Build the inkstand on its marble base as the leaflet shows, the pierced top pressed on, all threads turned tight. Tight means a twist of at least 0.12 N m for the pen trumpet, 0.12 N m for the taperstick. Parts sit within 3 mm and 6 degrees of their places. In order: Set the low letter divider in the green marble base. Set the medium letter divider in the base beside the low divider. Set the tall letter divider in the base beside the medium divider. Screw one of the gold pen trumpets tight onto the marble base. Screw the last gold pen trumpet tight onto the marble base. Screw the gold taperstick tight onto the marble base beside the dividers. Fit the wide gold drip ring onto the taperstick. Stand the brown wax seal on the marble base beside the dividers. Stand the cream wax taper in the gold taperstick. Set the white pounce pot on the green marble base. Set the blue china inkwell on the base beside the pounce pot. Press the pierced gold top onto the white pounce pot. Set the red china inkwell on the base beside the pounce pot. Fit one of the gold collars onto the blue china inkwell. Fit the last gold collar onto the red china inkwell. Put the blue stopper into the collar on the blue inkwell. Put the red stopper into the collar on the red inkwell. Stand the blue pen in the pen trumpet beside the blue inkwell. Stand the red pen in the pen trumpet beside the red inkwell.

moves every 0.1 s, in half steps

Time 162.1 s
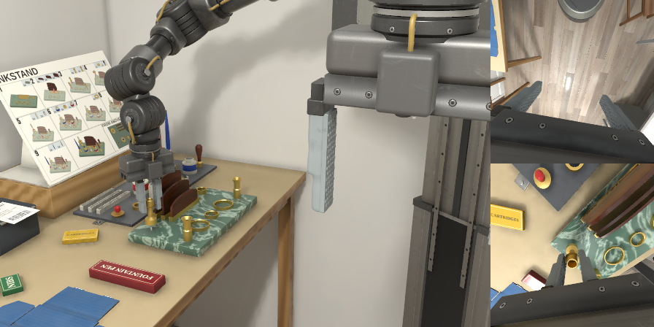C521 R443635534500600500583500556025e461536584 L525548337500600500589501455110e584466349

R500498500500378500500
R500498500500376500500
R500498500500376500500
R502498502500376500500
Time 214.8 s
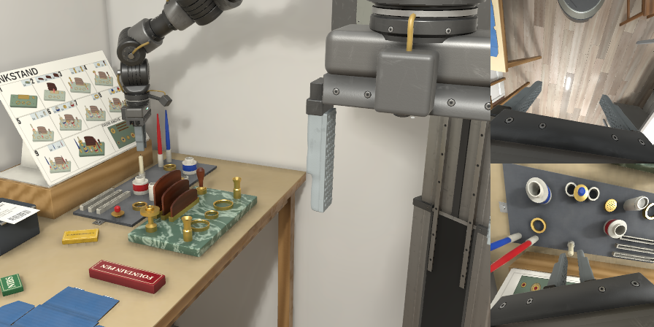C521 R422629626501600499496499400020e470527603 L525548337500600500589500455110e584466350

hold
hold
hold
R500512502
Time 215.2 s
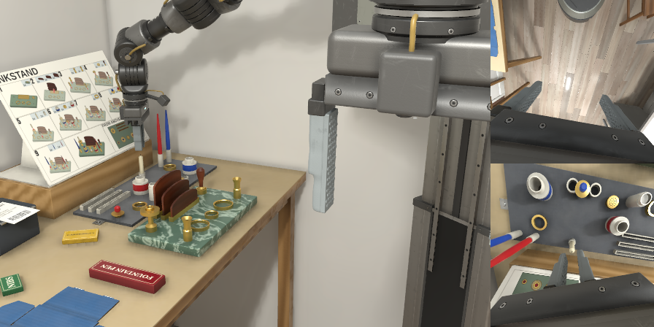C521 R421629627500600500496500400020e469528601 L525548337500600500589501455110e584466350

R500526502
R500542500
R500546500
R498540498
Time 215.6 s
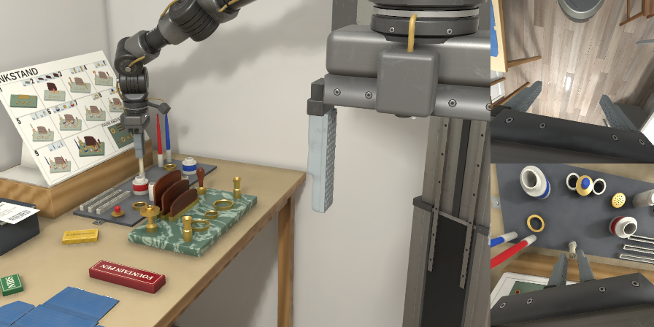C521 R421636627500600500496500400020e467536594 L525548337500600500589500455110e584466350

R500526500
R500512502
hold
R500500500
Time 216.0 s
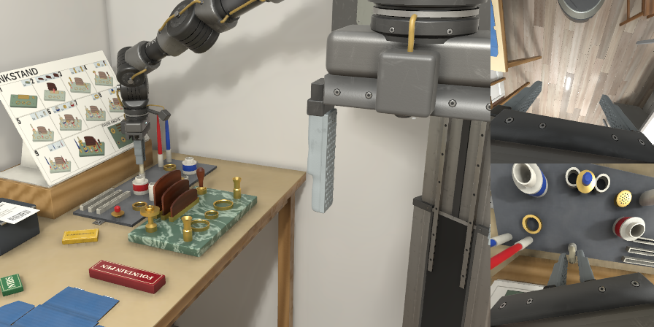C521 R421640627500600500497500400020e467541590 L525548336500600500589501455110e584466350

R500500500500500502488
hold
hold
hold
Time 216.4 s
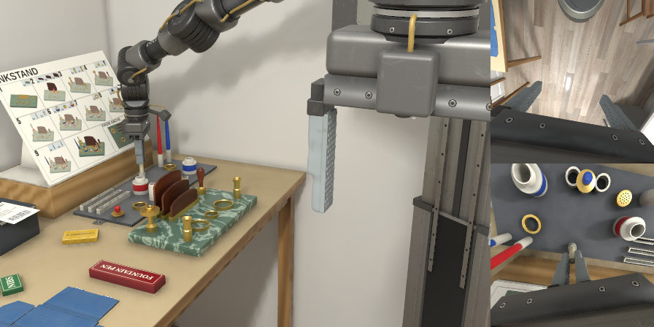C521 R421640627500600500497500400011e467541591 L525548337500600500589501455110e584466350

R500496500
R500486500500500500496
R502472498e506460536
R507452485500498498500e521428569
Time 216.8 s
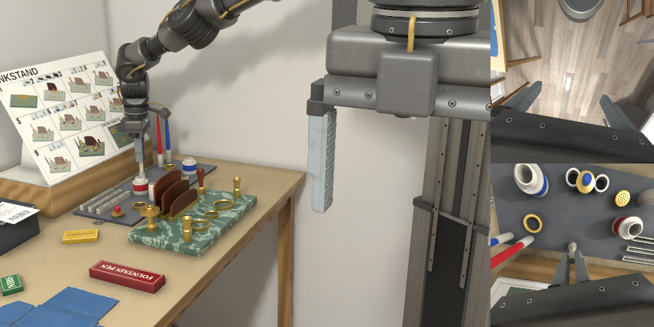C521 R421637627500600500496500400011e467537593 L525548336500600500589500455110e584466350

R509434471500496498500
R512432443500488500500
R519446416498482500500
R525464391498476500500
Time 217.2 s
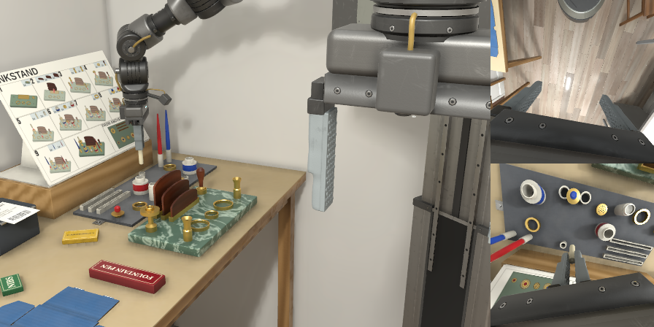C521 R423626617500600501503501400011e474521608 L525548337500600500589501455110e584466350

R526474383498474500500
R527480381498472500500
R526480383498474500500
R528482385498474498500
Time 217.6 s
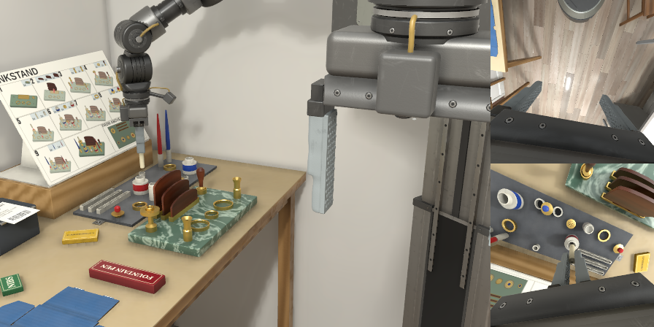C521 R428621594499600500521500402011e476516611 L525548336500600500589500455110e584466350

R528482385500474498500
R526480383500472500500
R526480383500472500500
R526480385498472500500e471518467
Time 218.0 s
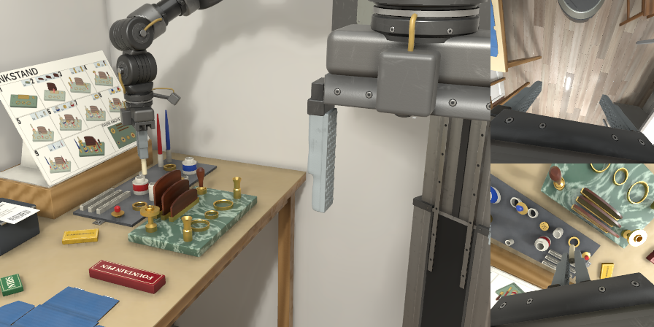C521 R434617572499600500538501408011e473518608 L525548337500600500589500455110e584466350

R526480385498474498500
R526480385500474500500
R526482383500474500500
R525494391500476500500e455520433
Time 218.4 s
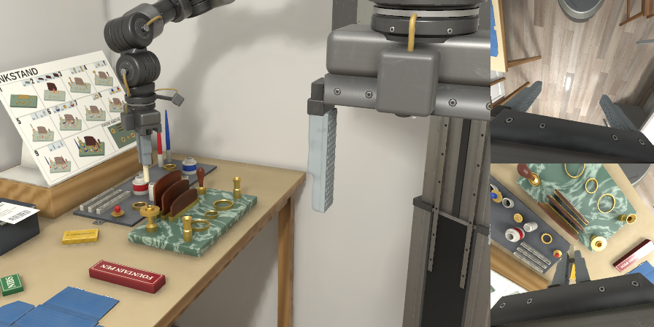C521 R439613550499600500554500416011e466523599 L525548337500600500589500455110e584466350

R524510399500482498500e452508429
R515524425500490500500e462504441
R509534459e480510462
R504528489500498500500
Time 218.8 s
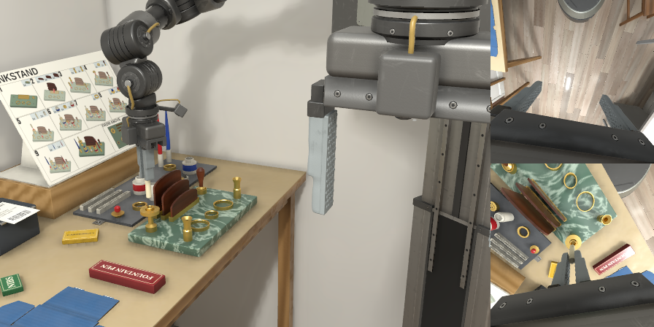C521 R442617534500600500561500421011e459525588 L525548336500600500589501455110e584466350

hold
hold
R500500502
hold
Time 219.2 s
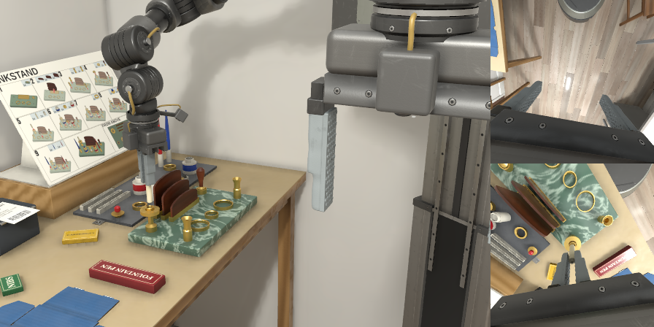C521 R443619535500600500562500421011e459526587 L525548337500600500589500455110e584466349

R500502500
R500510500
R500518500
R500522500
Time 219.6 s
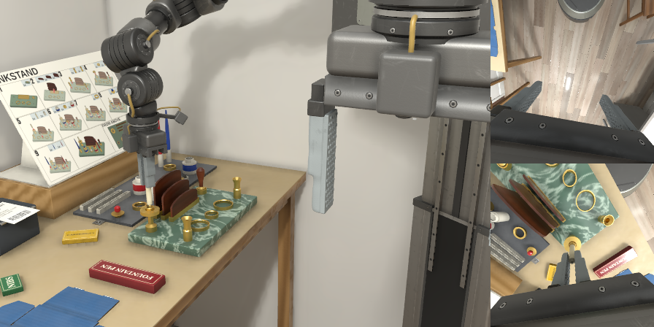C521 R443621534500600500562500421011e459527587 L525548336500600500589501455110e584466349

R500522500
R500520500
R500516500
R500510500
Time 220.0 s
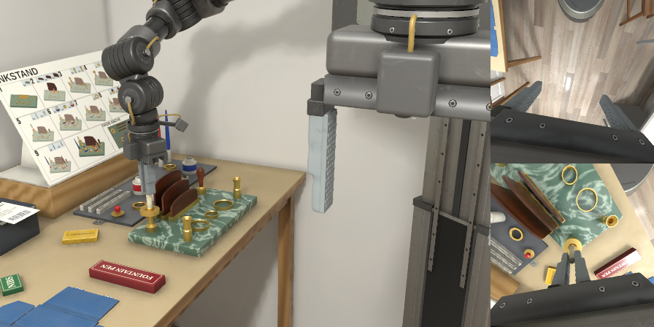C521 R443625534500600500562500421011e459528586 L525548336500600500589501455110e584466349

hold
hold
R500500500500500498510
hold
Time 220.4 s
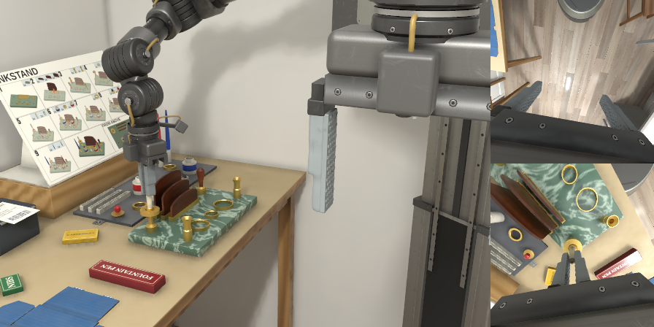C521 R442625534500600500562500421013e459529586 L525548337500600500589501455110e584466349

hold
hold
R500498500
R500486500
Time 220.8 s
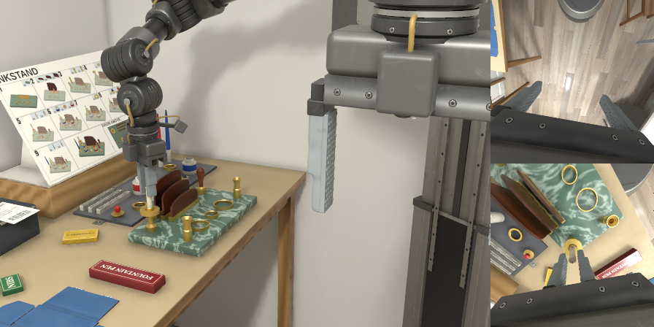C521 R442625534501600500562500421021e459529586 L525548337500600500589501455110e584466349

R500470502
R499446520500506502500
R496430546500514500513
R492446580500522500500
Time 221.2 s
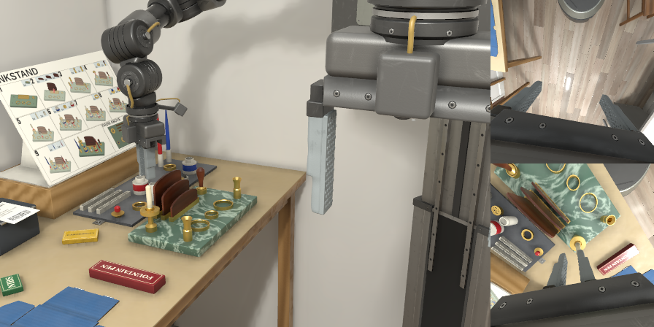C521 R442614540500600500557500418022e460524590 L525548336500600500589501455110e584466349

R488482603500526500500
R488520618500528500500
R486542617500528500500
R486552613500528500500
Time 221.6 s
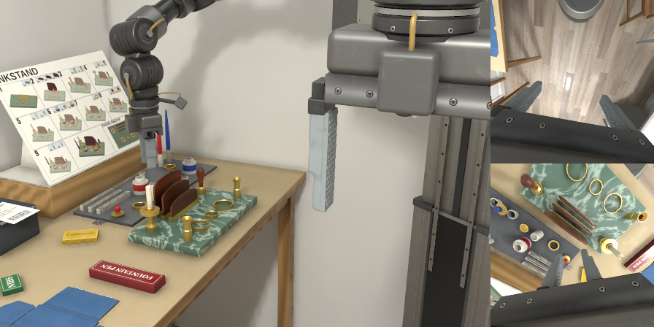C521 R439617559500600500543500410034e468518603 L525548337500600500589501455110e584466349

R489556610500526500500
R490556606500526500500
R488556602500524502500
R490552580500516502500
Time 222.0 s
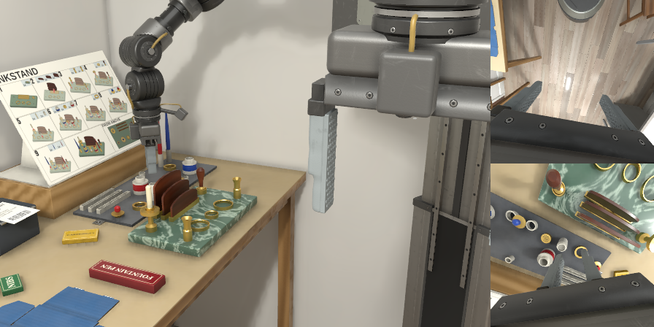C521 R437630582500600500525500403034e473518608 L525548336500600500589501455110e584466349

R495546550500508502500
R499530520
hold
R500502498502500500500
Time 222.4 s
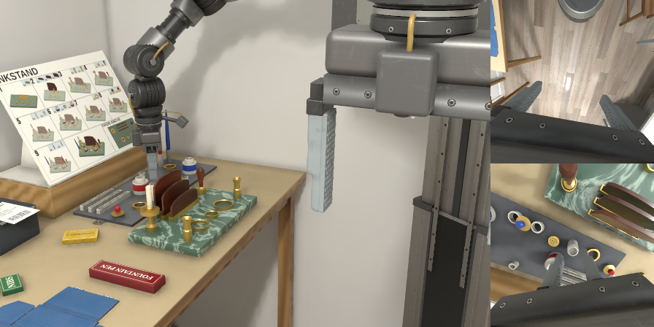C521 R436635587500600500523500403034e474521608 L525548337500600500589500455110e584466349

hold
hold
R498512500
R498526498
